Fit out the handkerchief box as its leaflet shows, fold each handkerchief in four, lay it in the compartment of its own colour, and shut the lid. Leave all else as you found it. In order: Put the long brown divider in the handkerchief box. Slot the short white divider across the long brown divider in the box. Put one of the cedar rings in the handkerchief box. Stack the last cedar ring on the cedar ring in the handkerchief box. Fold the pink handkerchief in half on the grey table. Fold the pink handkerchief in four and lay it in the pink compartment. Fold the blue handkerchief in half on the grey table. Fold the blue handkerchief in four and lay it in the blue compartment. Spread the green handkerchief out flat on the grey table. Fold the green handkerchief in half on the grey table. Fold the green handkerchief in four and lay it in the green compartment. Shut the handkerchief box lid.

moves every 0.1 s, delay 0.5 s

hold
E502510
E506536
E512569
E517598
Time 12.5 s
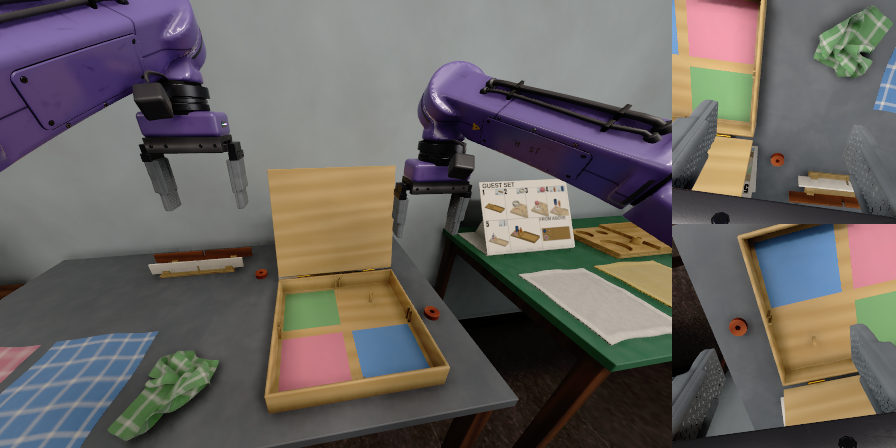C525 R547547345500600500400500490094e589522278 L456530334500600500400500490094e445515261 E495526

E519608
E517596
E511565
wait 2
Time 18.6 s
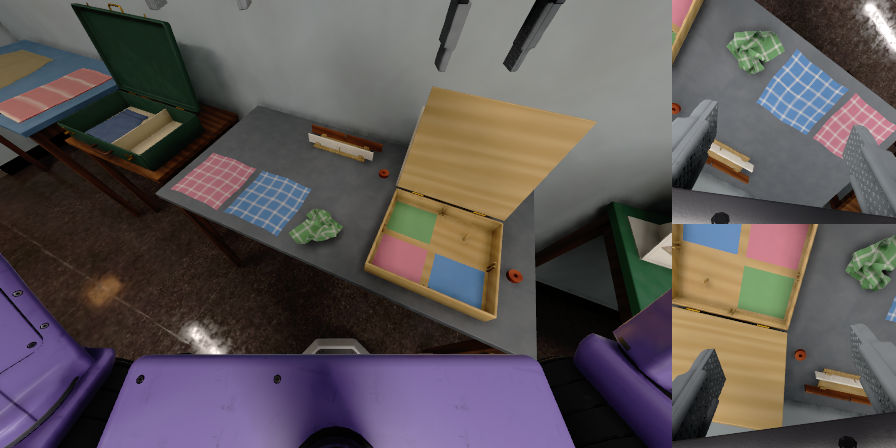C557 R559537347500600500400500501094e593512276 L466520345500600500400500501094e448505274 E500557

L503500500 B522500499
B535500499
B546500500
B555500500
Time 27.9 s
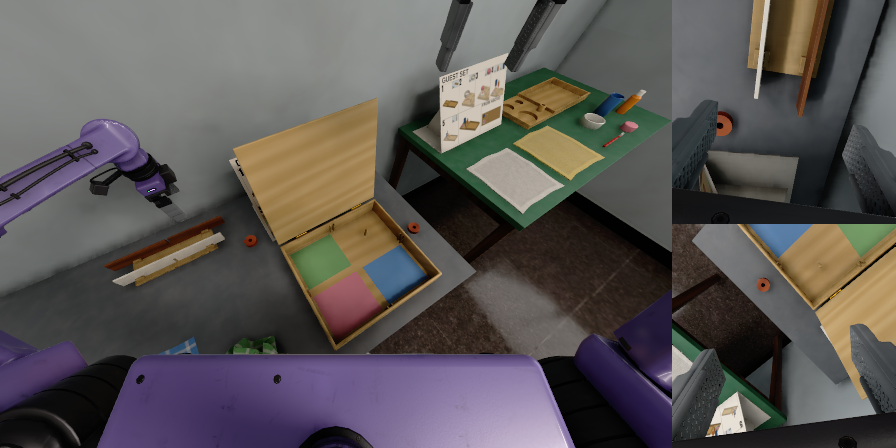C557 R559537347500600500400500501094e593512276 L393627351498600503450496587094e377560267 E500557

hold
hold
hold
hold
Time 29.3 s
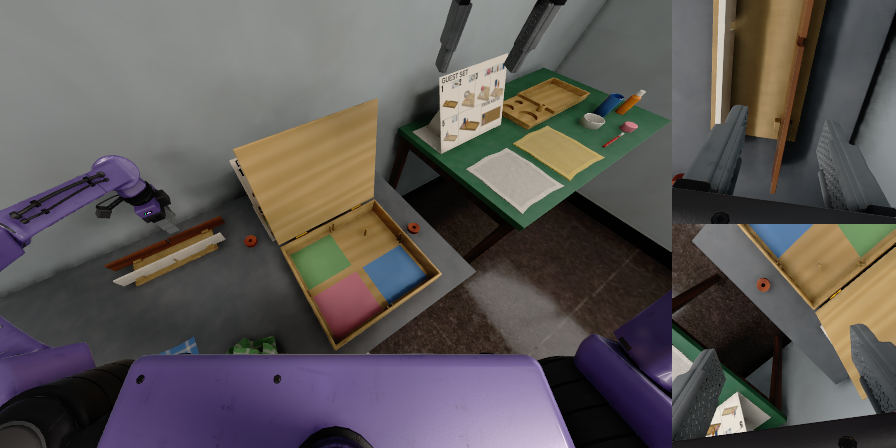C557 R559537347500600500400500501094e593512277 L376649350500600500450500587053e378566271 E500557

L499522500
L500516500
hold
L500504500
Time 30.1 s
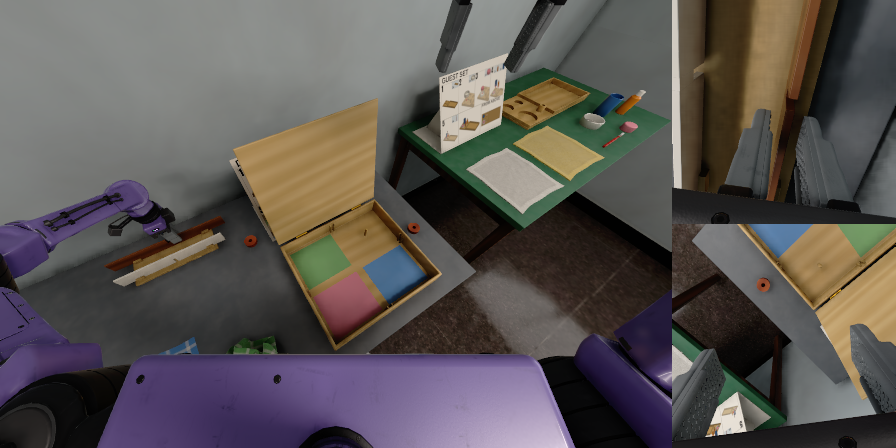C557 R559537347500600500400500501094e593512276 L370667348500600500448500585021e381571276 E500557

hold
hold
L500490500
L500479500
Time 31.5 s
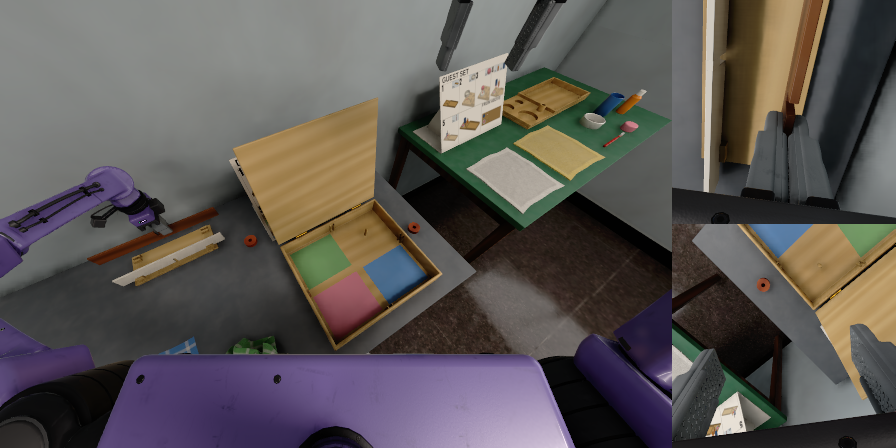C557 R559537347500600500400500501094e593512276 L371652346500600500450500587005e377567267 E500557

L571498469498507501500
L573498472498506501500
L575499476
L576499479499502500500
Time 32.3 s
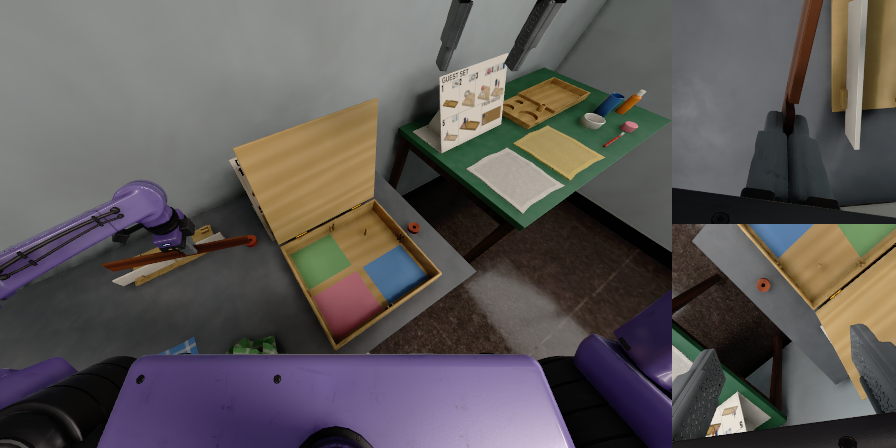C557 R559537347500600500400500501094e593512277 L406644323494600497474501596005e373570252 E500557

L579500496500495499500
L579500498500495499500e547483566
L579501500500494498500e553485562
L579501502500494498500e559491558
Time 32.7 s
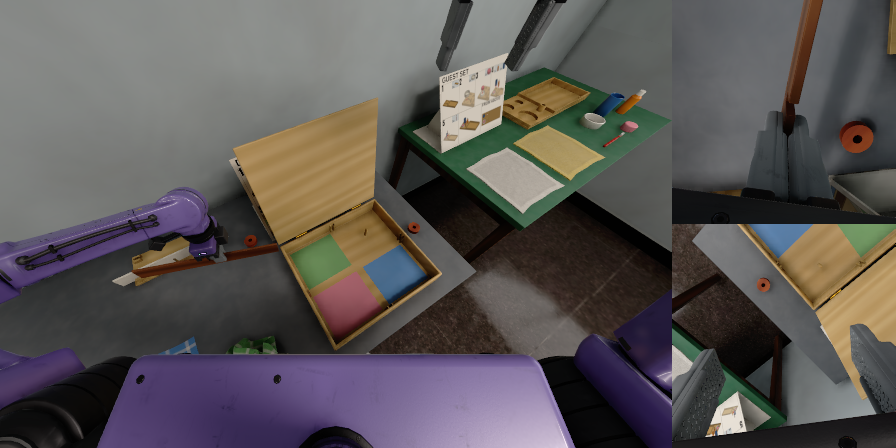C557 R559537347500600500400500501094e593512277 L429643318493600497475502597005e375565263 E500557

L579501504500493498500e564492553
L579500507501493498500e566496547
L580501508501492498500e569498541
L580501510501492498500e568500534
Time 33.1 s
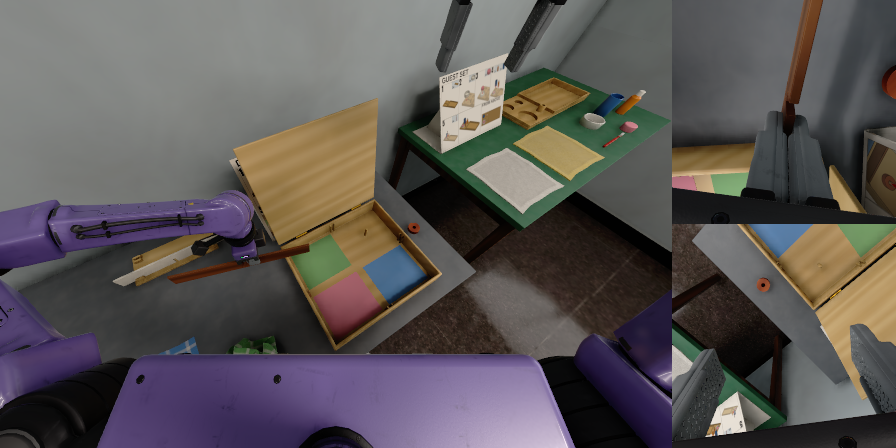C557 R559537347500600500400500501094e593512276 L453643316493600497471501596005e386559283 E500557

L579501511501492498500e570503528
L578500514501493498500e570506522
L578500515501493498500e571509517
L577501516501493498500e571512512
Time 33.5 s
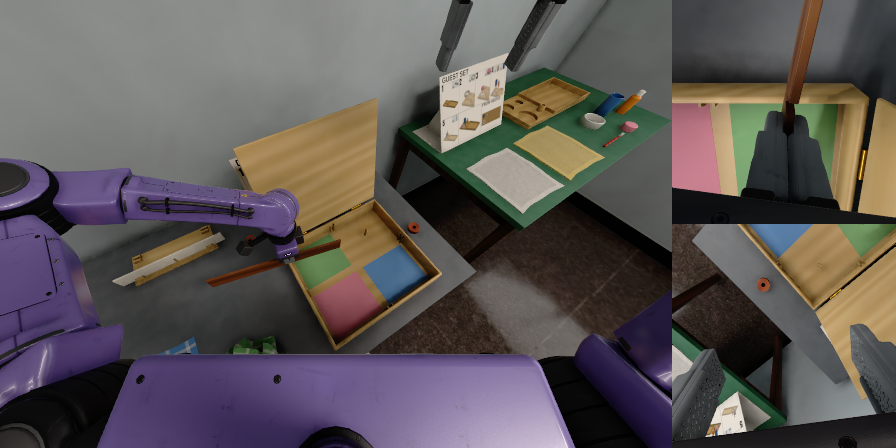C557 R559537347500600500400500501094e593512276 L477644317494600496464501593005e405555300 E500557

L571506515501493498500e565515507
L562513513501494498500
L544521509501495498500
L527525506
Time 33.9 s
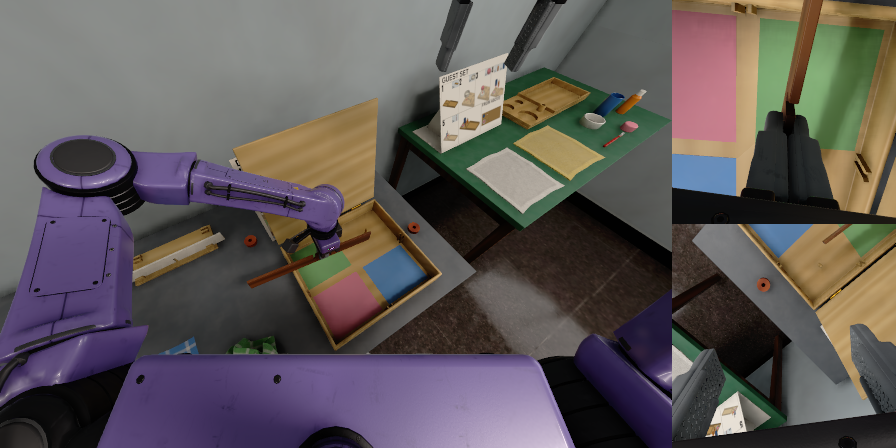C557 R559537347500600500400500501094e593512276 L500644321495600497456500590005e427555310 E500557

L513521502
L505513500
hold
hold
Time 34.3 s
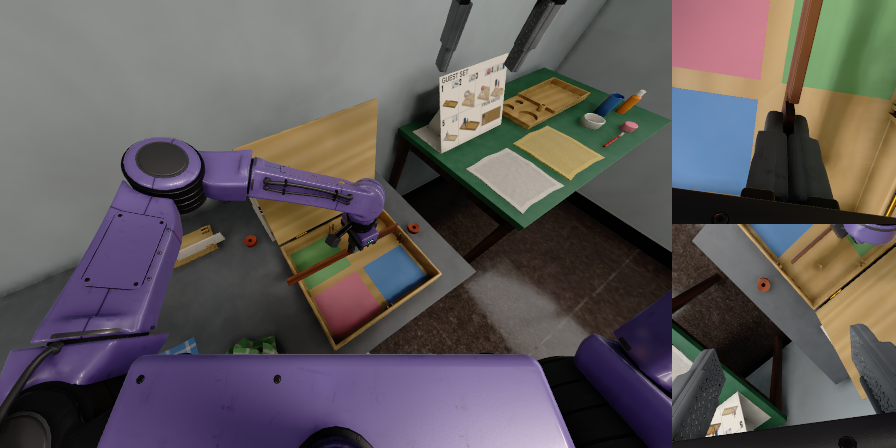C557 R559537347500600500400500501094e593512276 L522645326496600498450500587005e447560313 E500557

hold
hold
L500502500
L500505500
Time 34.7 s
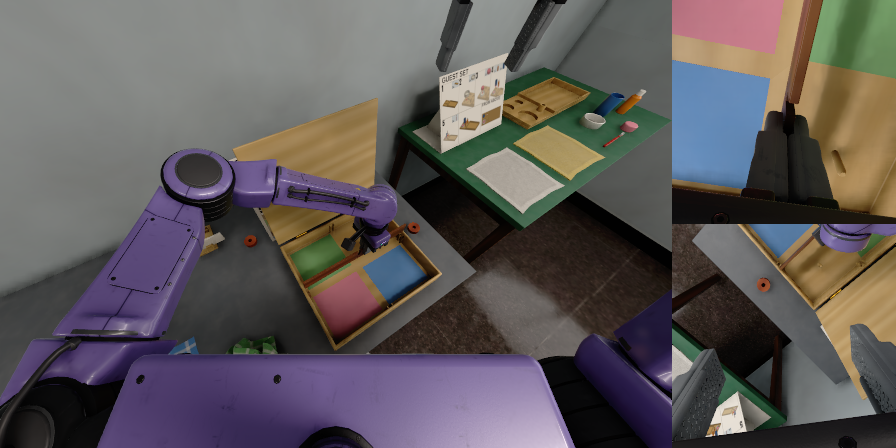C557 R559537347500600500400500501094e593512276 L529652327498600498448500585005e454564313 E500557

L501507499
L501507499
L501507498500501501500
L501507499e502508500
L501507499e502508500
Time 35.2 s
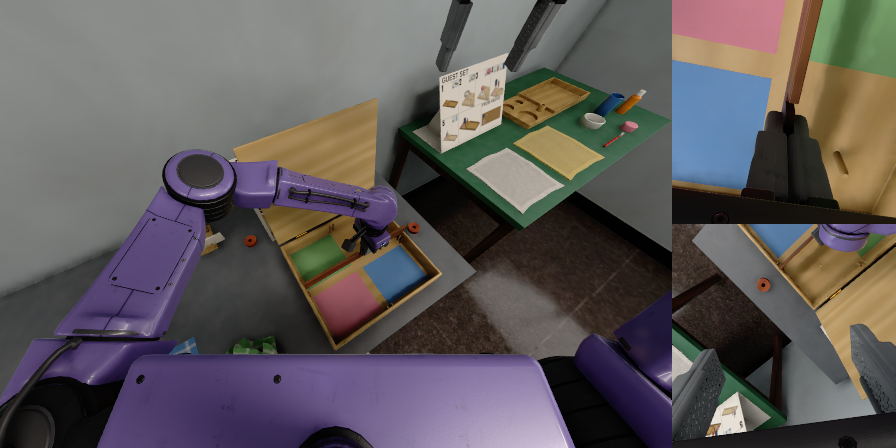C557 R559537347500600500400500501094e593512276 L529652327498600498448500585005e454564313 E500557

L502505500
L503503501
L504502502
L503503501501500498500
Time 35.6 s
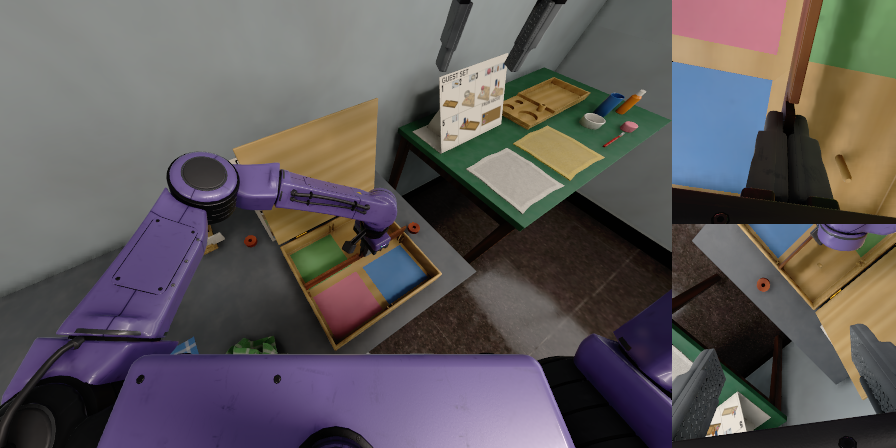C557 R559537347500600500400500501094e593512276 L529654327498600498448500585005e455565313 E500557

L502503501501500497500
L501505500
L501505500501500498500
L501507500
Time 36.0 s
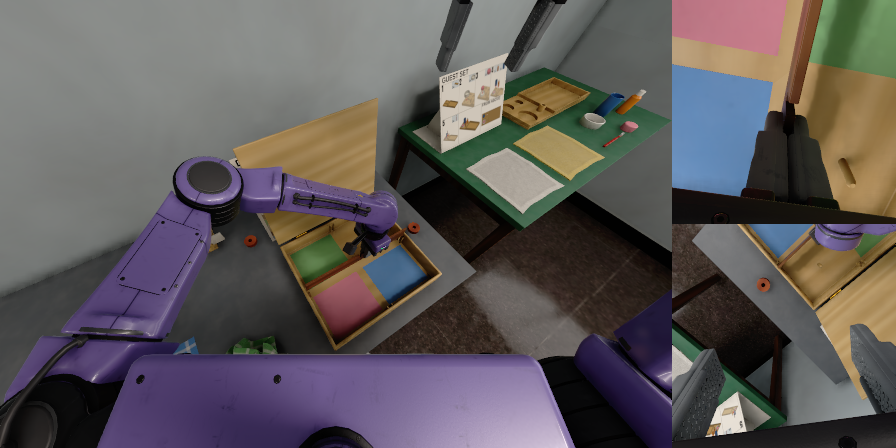C557 R559537347500600500400500501094e593512276 L530656327497600498448500586005e456567313 E500557

L500507500
L500508500
L500508500
L500508500
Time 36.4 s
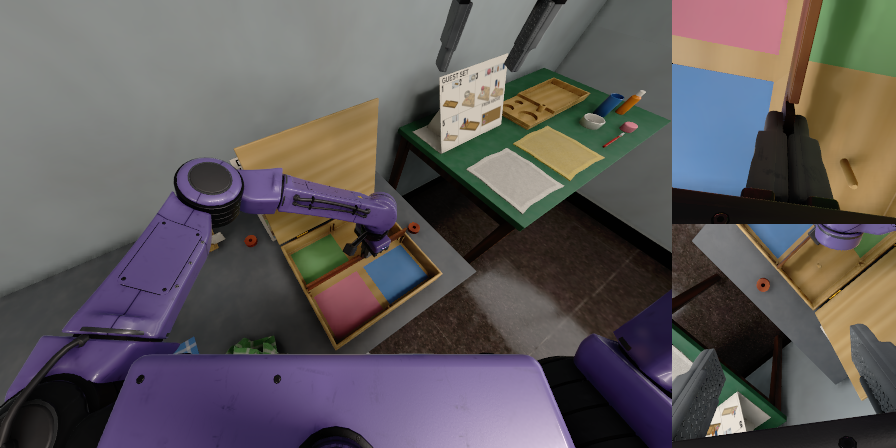C557 R559537347500600500400500501094e593512277 L531657327499600499448500586005e456568313 E500557

L500507500
L500507500
L501508500
L500508500
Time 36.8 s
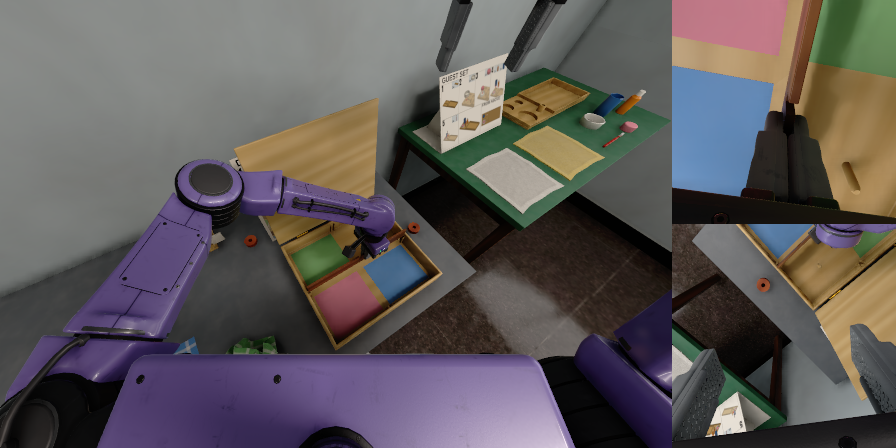C557 R559537347500600500400500501094e593512277 L530659327500600500448500586005e456569313 E500557

L500508500
L500508500
L500508500
L500508500
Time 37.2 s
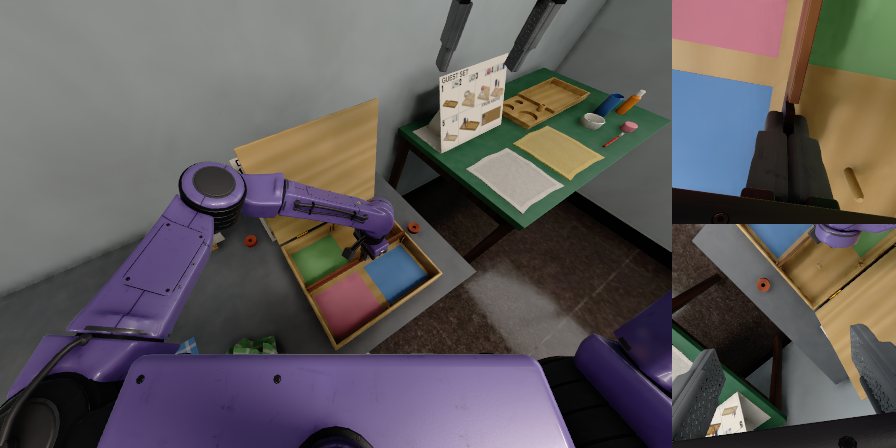C557 R559537347500600500400500501094e593512276 L531662327500600500448500586005e456570313 E500557

L500507500
L500508500e502508500
Re500500500 L500508500e501508499
L500508500e502509500
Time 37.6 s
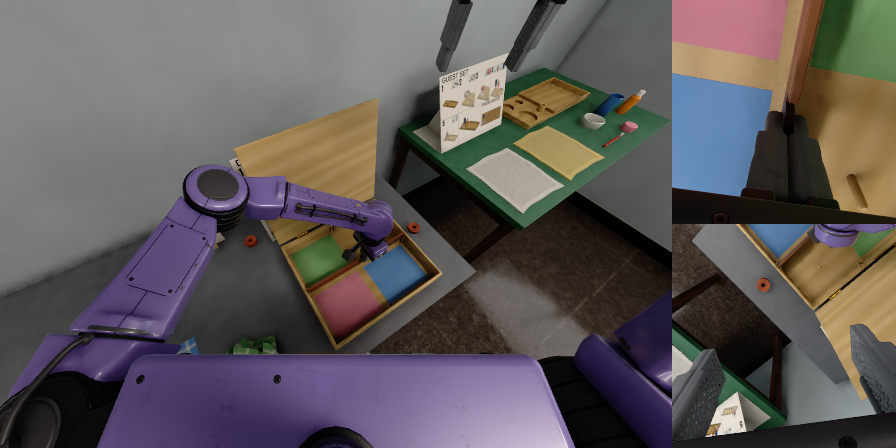C557 R559537347500600500400500501094e593512276 L531664327500600500448500586005e457572313 E500557

Re501498500 L500507500
hold
L500500500
hold
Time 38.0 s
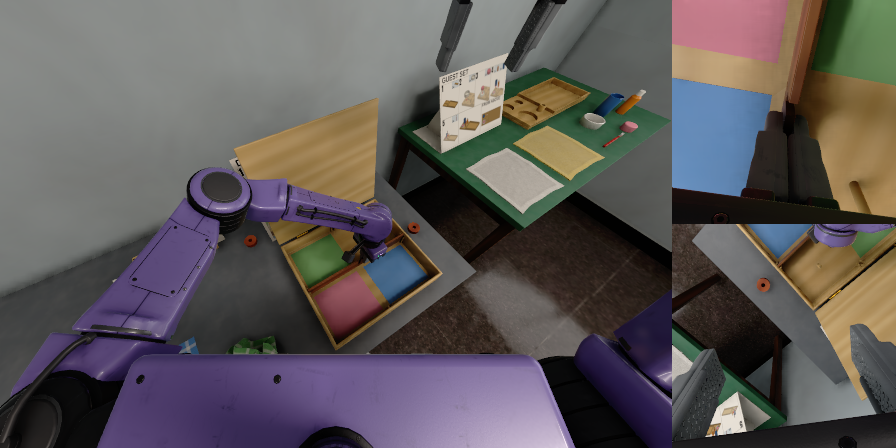C557 R559537347500600500400500501094e593512277 L531666327500600500448500586005e457573313 E500557

hold
hold
hold
hold
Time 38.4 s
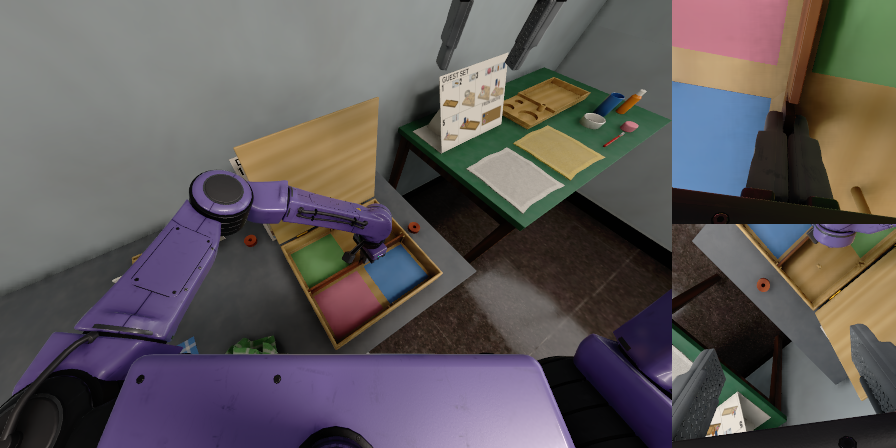C557 R559537347500600500400500501094e593512277 L531668328500600500448500586005e458574313 E500557

L501499500500500500510
L500498500500500500519
hold
L500496500
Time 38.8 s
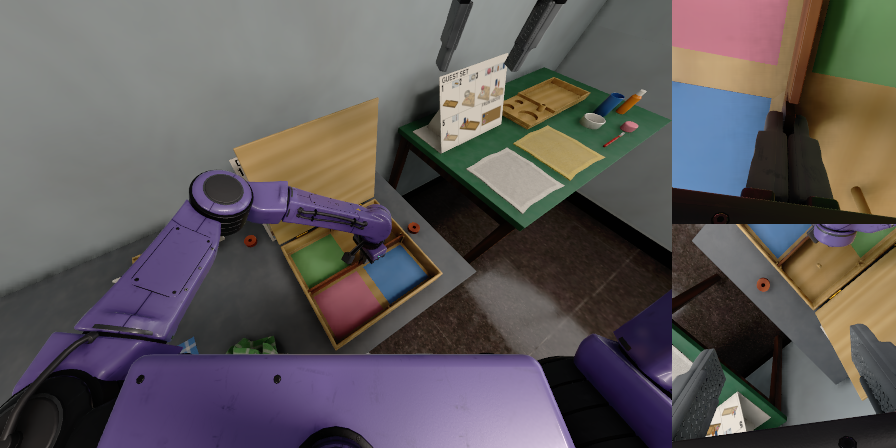C557 R559537347500600500400500501094e593512276 L531668327500600500448500586005e458574312 E500557

L500488500
L500477500
L500465500e492478501
L499455499e490473501
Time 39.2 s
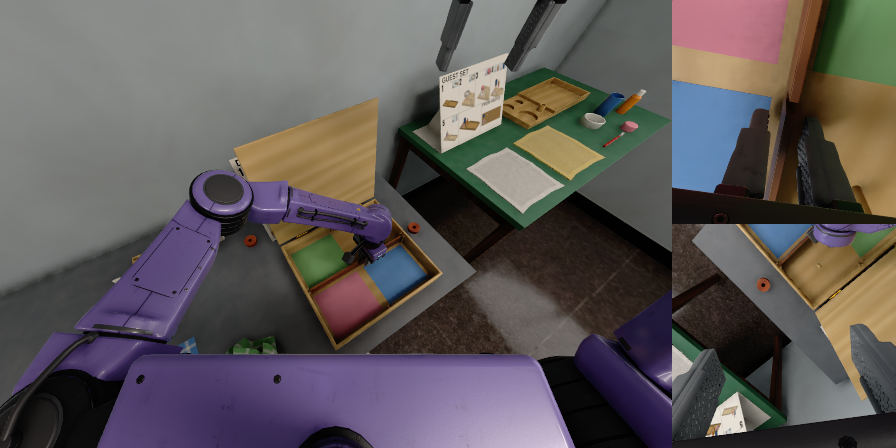C557 R559537347500600500400500501094e593512276 L531668327500600500448500586024e457574312 E500557

L492447498e483470501
L482443496500500500505e475465500
L463455493e460468499
L446470489499500500505e445472496
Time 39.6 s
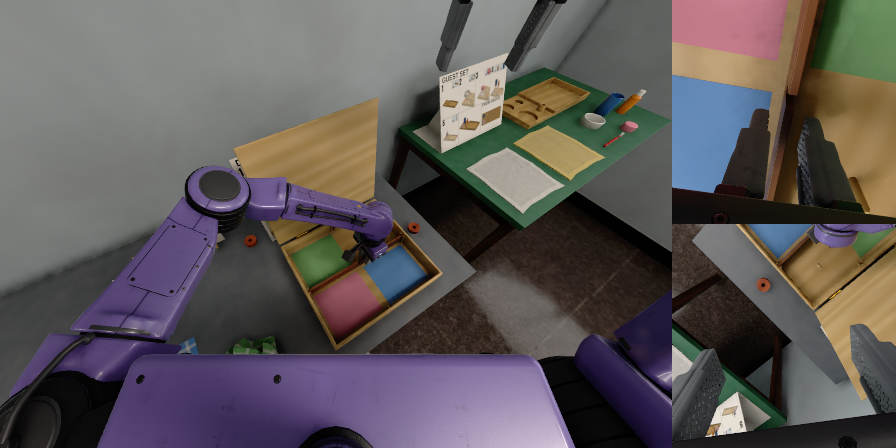C557 R559537347500600500400500501094e593512276 L531664327500600500448500586024e457572313 E500557

L433486486e436480493
L427494485499500500505e432486489
L425498485e431490484
L424499486500501501505e429492478
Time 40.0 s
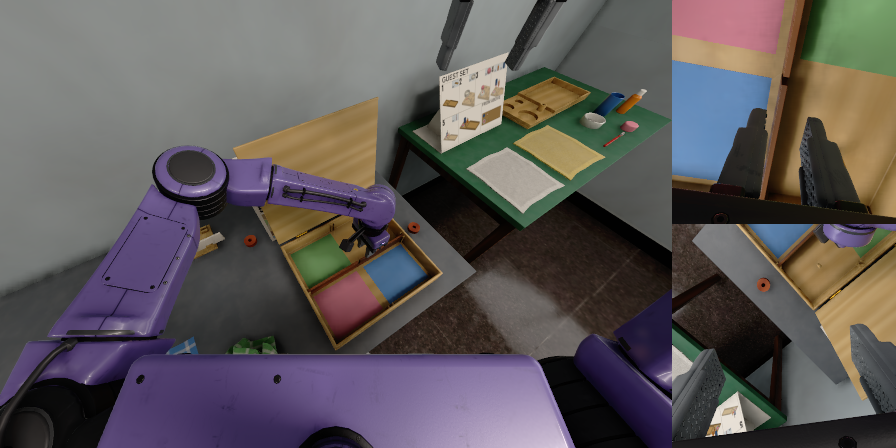C557 R559537347500600500400500501094e592512276 L528647327500600500448500586029e452563313 E500557

L424499487e429496472
L424499488499501501505e430499466
L424499489e431503460
L424500490499500501507e433506454
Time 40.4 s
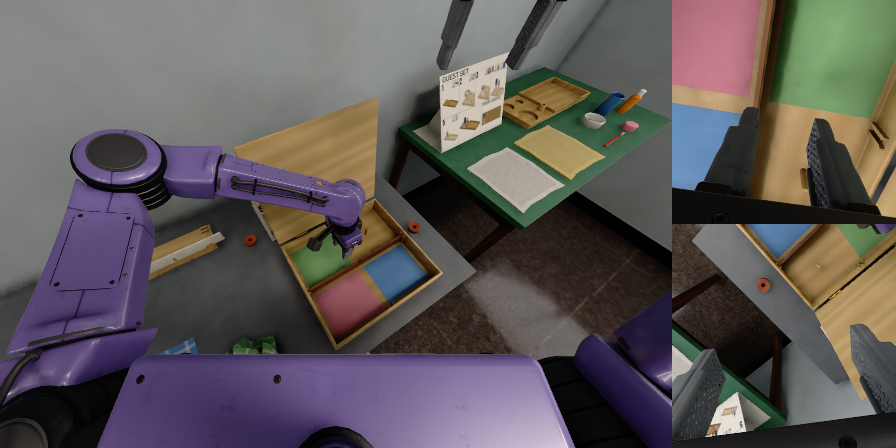C557 R559537347500600500400500501094e593512276 L508642323501600500448500586037e434555311 E500557

L424500492e436511448
L424501494500500501509
L423501497
L423502500500500500510
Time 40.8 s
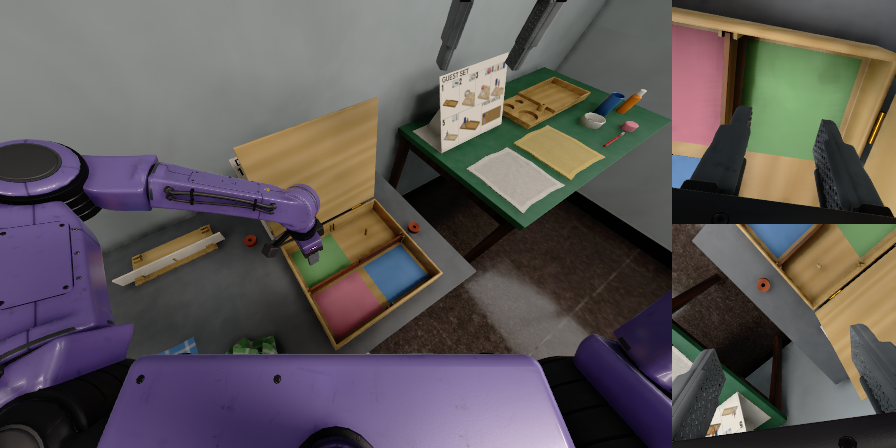C557 R559537347500600500400500501094e593512276 L485641320501600500449500586047e412553304 E500557

L423503504
L424504508499500500511
L425504514
L426505518499500501509
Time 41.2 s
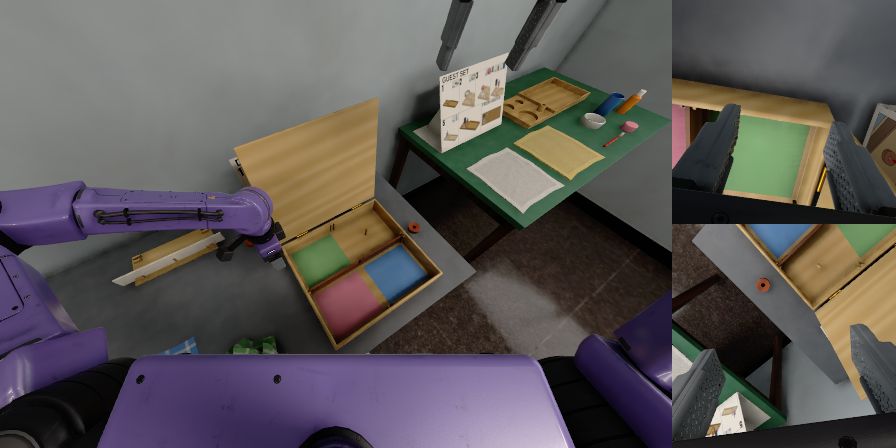C557 R559537347500600500400500501094e593512276 L462641318501600500449500586063e391556289 E500557

L427506523
L427508525
L427508526
L427507526
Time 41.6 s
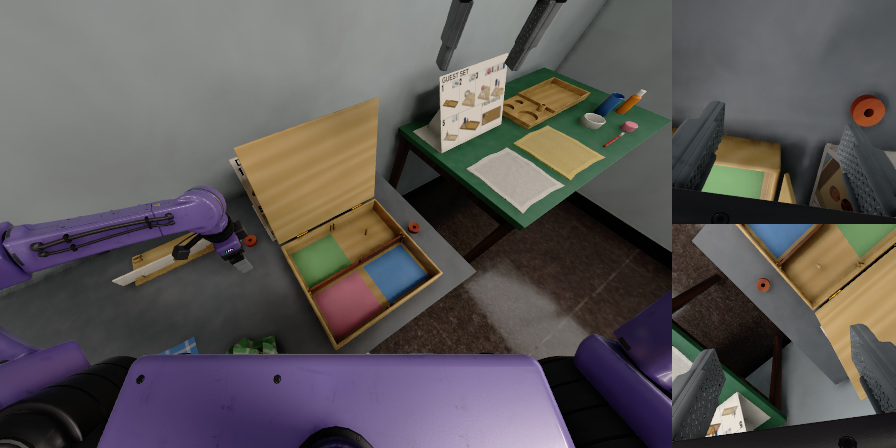C557 R559537347500600500400500501094e593512277 L438641320501600500449500586084e378562269 E500557

L429507524
L433506521
L443505516500499502500
L455504512
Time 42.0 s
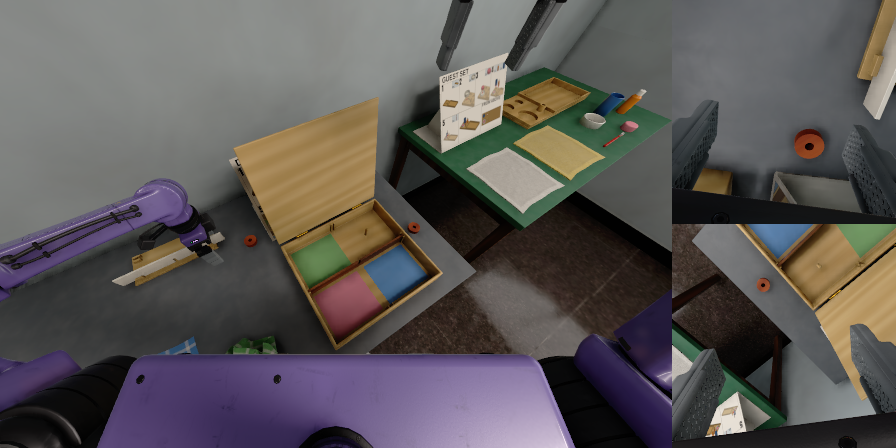C557 R559537347500600500400500501094e593512276 L416643327501600500449501586093e374567258 E500557

L471503507
L485502504
hold
hold
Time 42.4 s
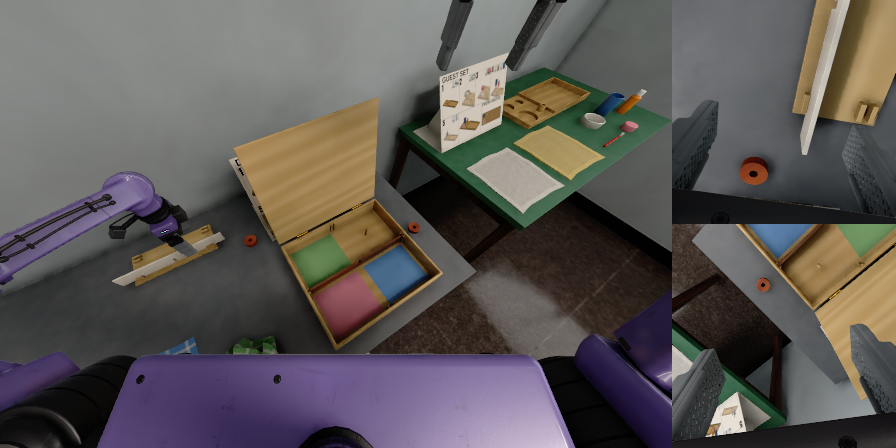C557 R559537347500600500400500501094e593512276 L395645334501600499449501586093e373567256 E500557

hold
L496507498500500500485
L493516496500500500460
L487527492500500500473
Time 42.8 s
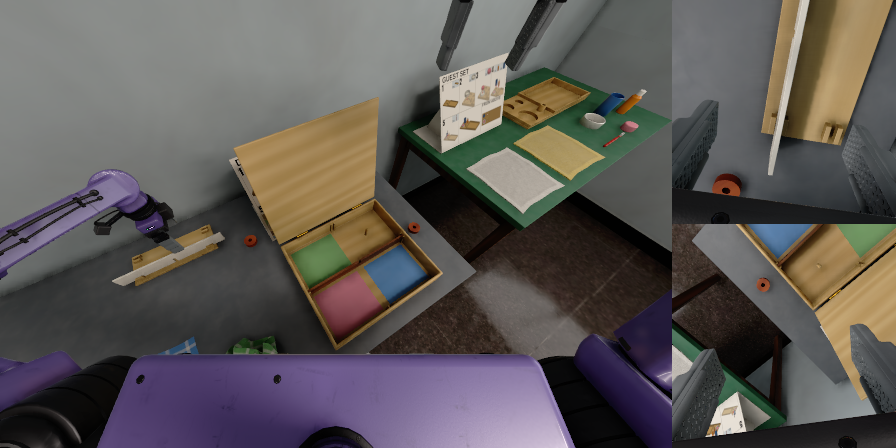C557 R559537347500600500400500501094e593512276 L386646337500600499449500586093e374567257 E500557

L484534491501500500483
L485536491e499508498
L488534493501500500493e499506501
L492529496e500505505
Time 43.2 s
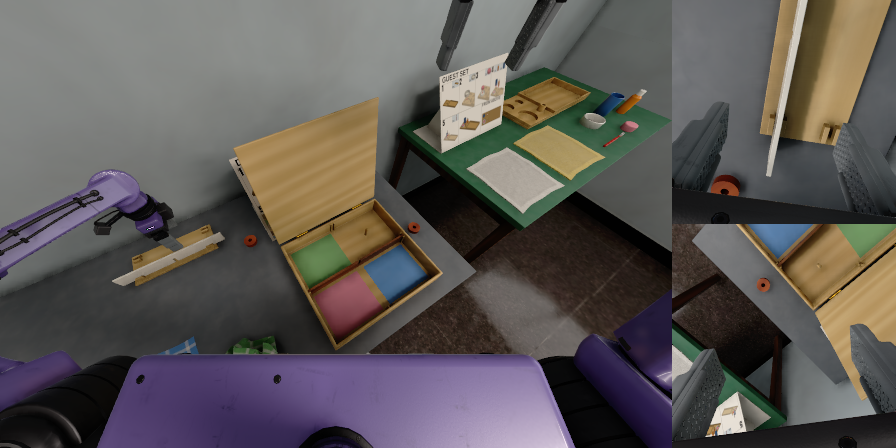C557 R559537347500600500400500501094e593512276 L385646337500600500449500586065e374567257 E500557

L496526497500500500492e501502508
L498524498e502501511
L499522499e503501511
L500516500e502501508
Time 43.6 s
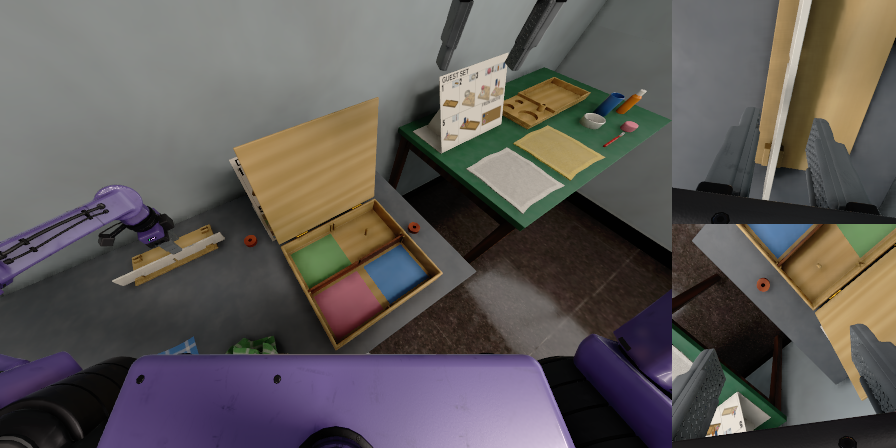C557 R559536347500600500400500501094e593512276 L381656334500600500449500586029e374568257 E500557

Le501501505
hold
L500500500500500500478
hold
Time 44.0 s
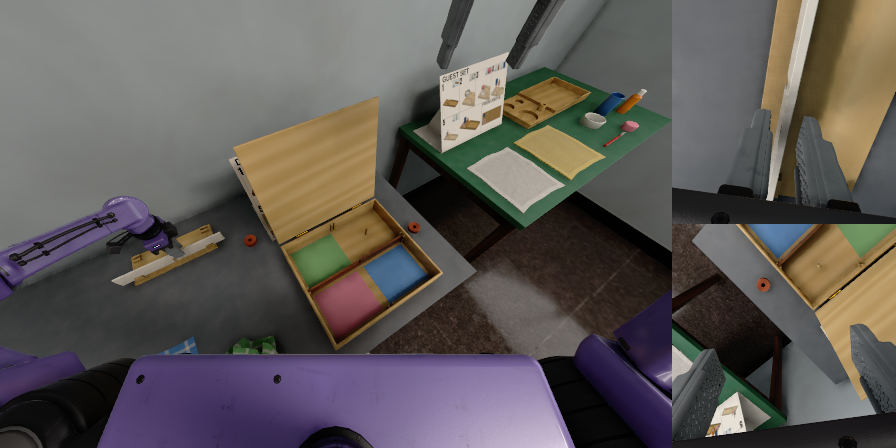C557 R559536347500600500400500501094e592512276 L379664333500600500449500586021e374569259 E500557

hold
hold
hold
hold
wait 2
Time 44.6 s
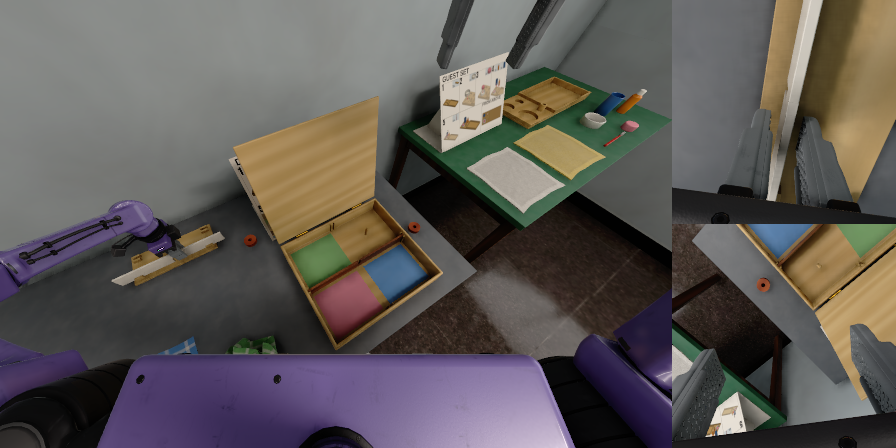C557 R559536347500600500400500501094e592512277 L379667333500600500449500586021e375569261 E500557

hold
hold
L500490500
L500479500
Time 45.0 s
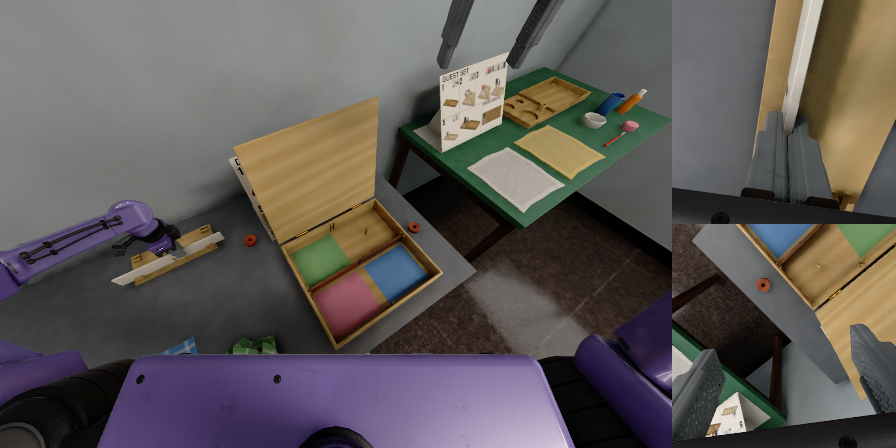C557 R559536347500600500400500501094e592512276 L379667333500600500449500586005e375569261 E500557

L501465500
L502456499
L510448498500500499500
L521445496
L540453492499501498500
L556465488499504498500
L568478484498509497500
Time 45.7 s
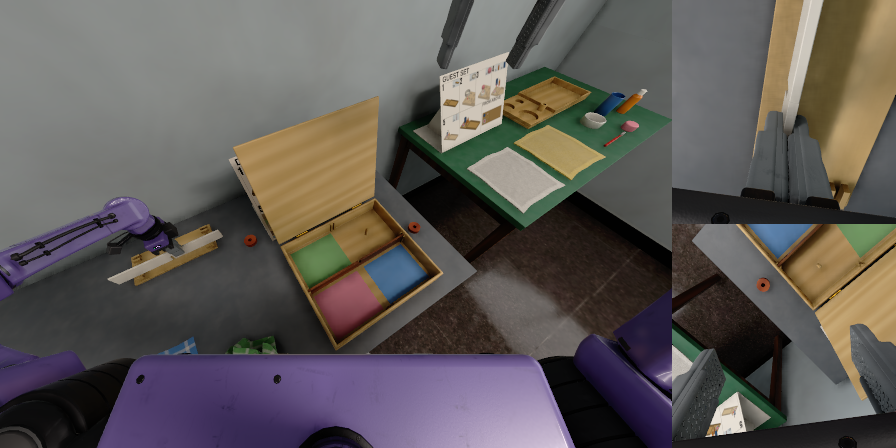C557 R559536347500600500400500501094e593512276 L379663333500600500449500586005e374569258 E500557

L574485482499513497500
L576489480498517498500
L577492479499519498500
L576494478499520499500
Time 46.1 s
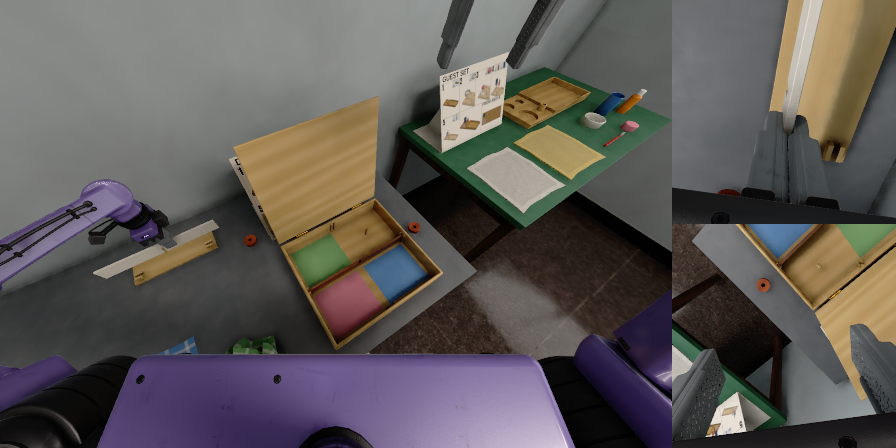C557 R559536347500600500400500501094e593512277 L384647332501600501449500586005e373570252 E500557

L576495478499520498500e505487527
L576496478499519499500e509484535
L577497478498519499500e513483543
L577499479499519499500
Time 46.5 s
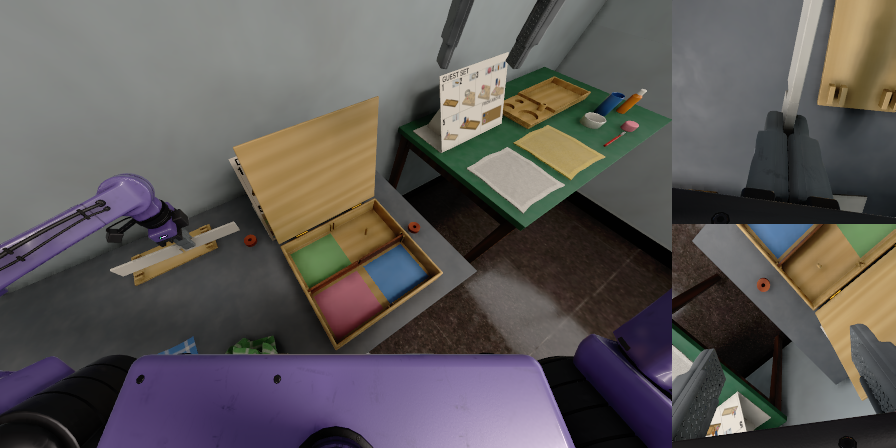C557 R559536347500600500400500501094e592512276 L405640327503600499458502591005e372569251 E500557

L578499479499520499500
L577500480499520499500
L578500481499520499500e542480563
L578501482499520499500e549484563
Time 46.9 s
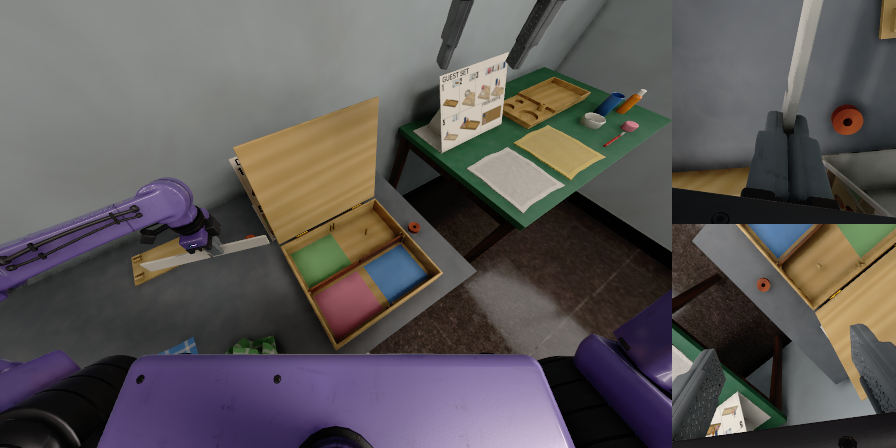C557 R559536347500600500400500501094e593512276 L428639321503600498478503598005e374566259 E500557

L578502483500521500500e557488562
L578503484500522500500e563490558
L578503486501523500500e570495553
L579504489501524500500e574500547
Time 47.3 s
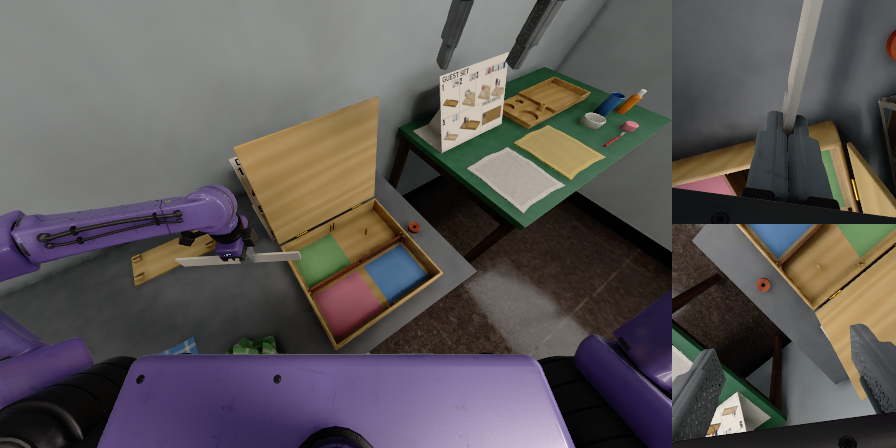C557 R559536347500600500400500501094e593512276 L452638315502600497499503600005e381559275 E500557

L579504492501525500500e576504540
L580506497501527500500e578510534
L579506502501530500500e577514526
L576508513502534499500e572520519
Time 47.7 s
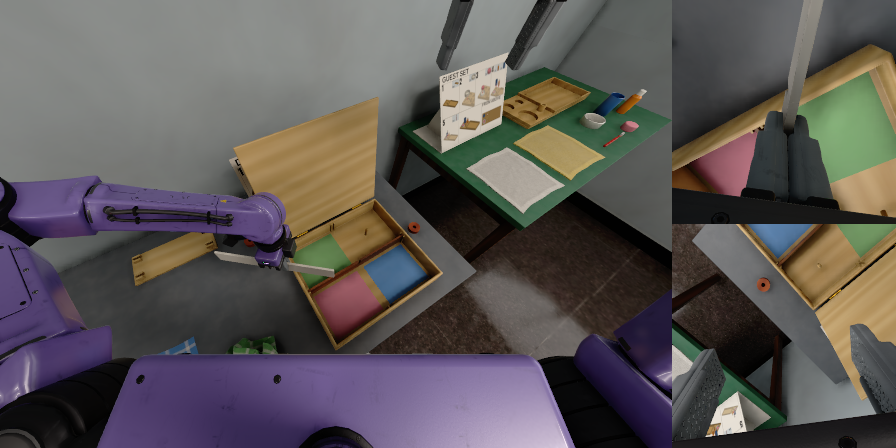C557 R559537347500600500400500501094e593512276 L475639310501600496521504598005e398554295 E500557

L571510521503537499500e564526513
L558515528503536499500
L543520530503531499500
L526526523503521499500
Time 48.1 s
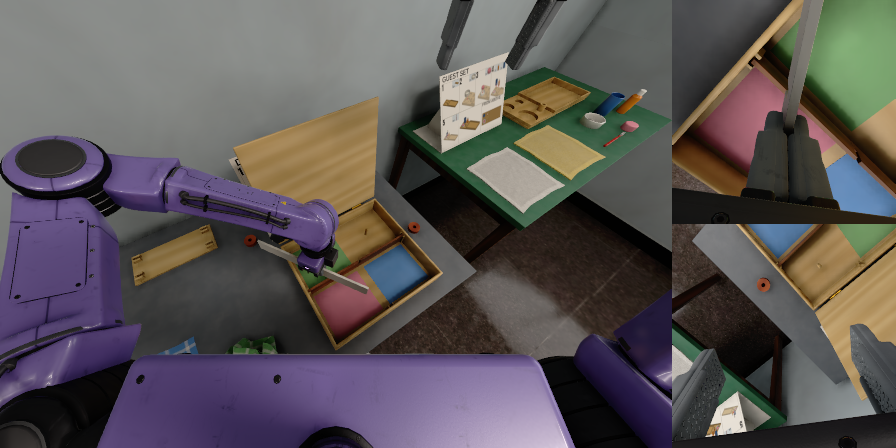C557 R559536347500600500400500501094e593512276 L499640307499600497545503589005e421554308 E500557

L513529514502512499500
L505524505
hold
hold
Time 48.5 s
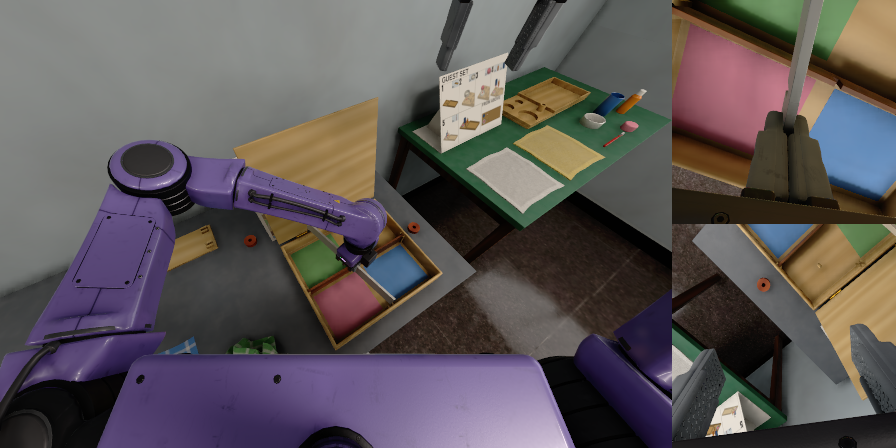C557 R559537347500600500400500501094e593512276 L521643312498600500575502567005e442561313 E500557

hold
hold
hold
L500501500
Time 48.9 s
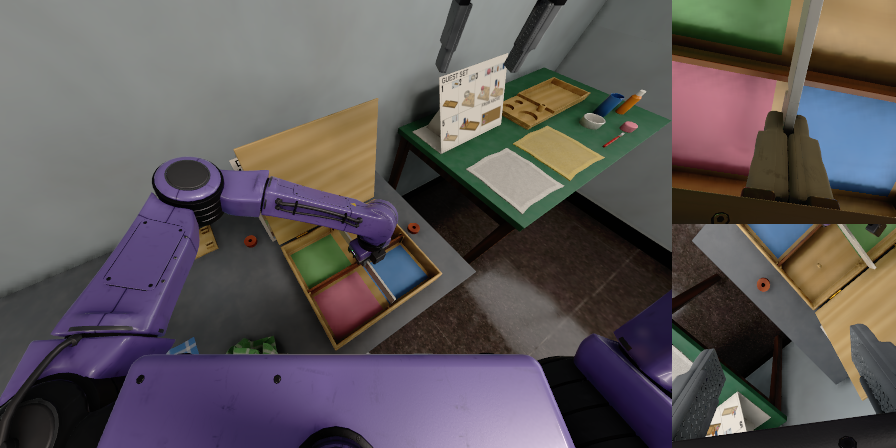C557 R559537347500600500400500501094e593512276 L527651318498600502586500552005e449569313 E500557

L501503500
L501505500
L501506500500499500500e502507500
L501506501
L501506501
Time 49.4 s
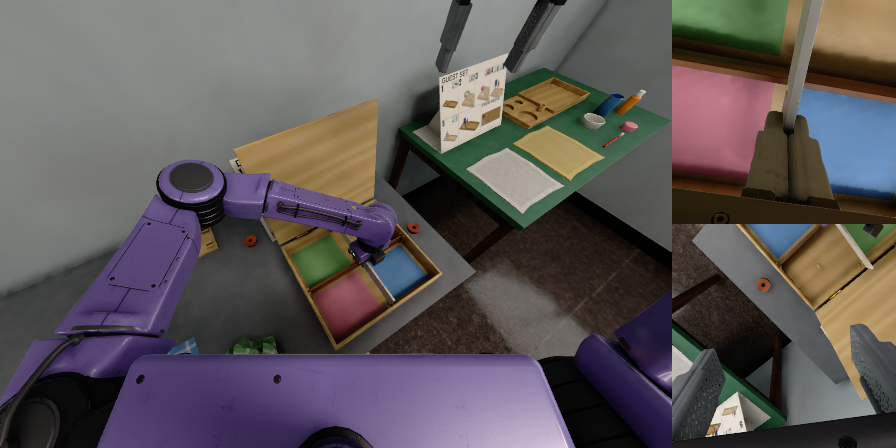C557 R559537347500600500400500501094e593512276 L527653318499600503586500551005e449569314 E500557

L501506500
L502505498
L502504497
L502502496
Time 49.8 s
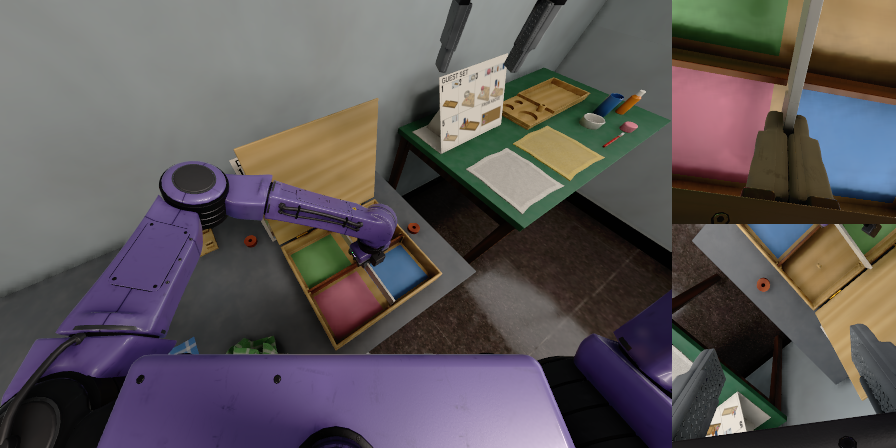C557 R559537347500600500400500501094e593512276 L528654318499600502586500552005e449570314 E500557

L502502497499500500500
L501502498498500499500
L500504499497500499500
L500505499
